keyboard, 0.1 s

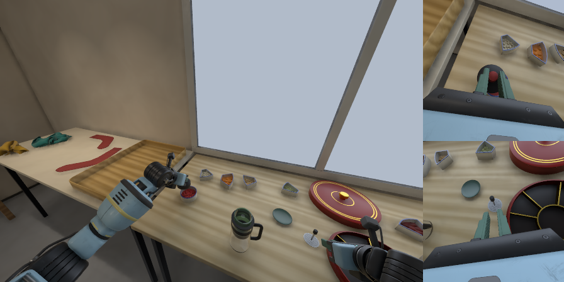R 376 489 259, 7 73 68, 99 1 -11, 17. L -139 468 538, 24 69 68, 94 0 -34, 20. Base. Camera 580, 0 44 90, 100 0 0

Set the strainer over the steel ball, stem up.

R> d1 f3 w8 z11 L> x20
